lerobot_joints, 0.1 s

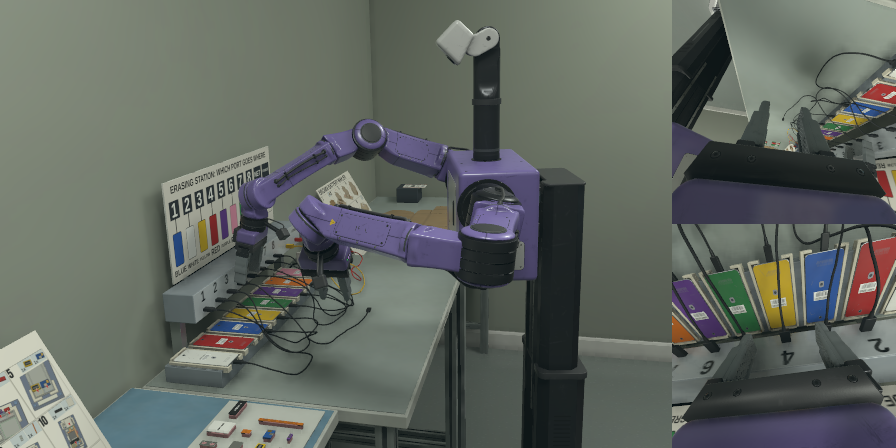R joints 117 -5 36 58 -24 -70 71, 648 -41 165, 21 -5 -98, 19 98 -1, 83. L joints 102 86 84 119 -27 -100 -37, 393 269 220, -11 -50 -86, 98 -20 -1, 40. Torso joints 830. Base. Camera 261 1574 691, 9 -97 -24, -100 -8 -5
{"right_j1.pos": 117.0, "right_j2.pos": -4.6, "right_j3.pos": 36.2, "right_j4.pos": 57.7, "right_j5.pos": -23.8, "right_j6.pos": -70.0, "right_j7.pos": 70.9, "right_grip.pos": 89, "left_j1.pos": 101.9, "left_j2.pos": 85.6, "left_j3.pos": 83.7, "left_j4.pos": 119.3, "left_j5.pos": -27.1, "left_j6.pos": -100.0, "left_j7.pos": -37.5, "left_grip.pos": 42, "t1.pos": 829.7, "forward.pos": 0.0, "left.pos": 0.0, "turn_left.pos": 0.0}

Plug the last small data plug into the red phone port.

{"right_j1.pos": 129.5, "right_j2.pos": 3.4, "right_j3.pos": 37.7, "right_j4.pos": 83.5, "right_j5.pos": -34.4, "right_j6.pos": -57.6, "right_j7.pos": 67.7, "right_grip.pos": 96, "left_j1.pos": 101.1, "left_j2.pos": 76.5, "left_j3.pos": 82.4, "left_j4.pos": 126.9, "left_j5.pos": -39.4, "left_j6.pos": -89.6, "left_j7.pos": -26.9, "left_grip.pos": 42, "t1.pos": 829.9, "forward.pos": 0.0, "left.pos": 0.0, "turn_left.pos": 0.0}
